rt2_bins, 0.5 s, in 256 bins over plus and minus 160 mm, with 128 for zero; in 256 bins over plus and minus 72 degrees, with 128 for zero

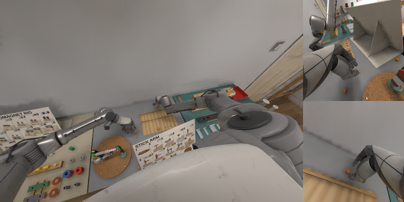R 631 -317 43, 3 11 -99, 96 -27 0, 13, tips 15 30 134, 16 71 135, 7 47 80, -11 44 71. L 445 3 122, -31 5 -95, 14 99 0, 11, tips 16 -37 134, 25 -64 135, 7 -64 135, -11 -65 131. Base. Head -24 52. Camera 125 -32 855, 56 -25 -79, -41 -91 0

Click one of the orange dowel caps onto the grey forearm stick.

0 128 128 130 120 131 104 223 128 128 128 128 128 128 128 128 128 128 128 128 128 128 128 128 128 128 227 128 128 128 128 128 128 128 128 128 128 128 128 128 128 128 128 128
